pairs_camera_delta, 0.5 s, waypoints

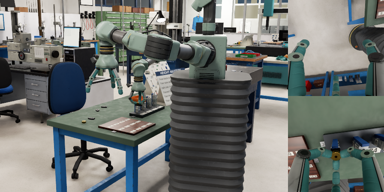R -36 53 2155, -1 98 22, 94 -7 33, 18, tips 0 -18 132, 15 10 132, -12 7 130. L -157 -31 1423, -1 98 21, 22 -21 95, 142, tips 0 82 147, 71 -41 147, -71 -41 147. Base. Camera 582, 1 -98 -22

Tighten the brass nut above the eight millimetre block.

R: position x=-6 y=+0 z=-2 rotation rx=-0.9 ry=+71.3 rz=+16.1 grip=-15 thumb thumb_x=+0 thumb_y=+14 thumb_z=-9 index index_x=-20 index_y=-14 index_z=-17 middle middle_x=+15 middle_y=-9 middle_z=-12 | L: position x=+0 y=+0 z=+0 rotation rx=+0.1 ry=+0.0 rz=+0.0 | base forward=+0 left=+0 turn_left=+0.0
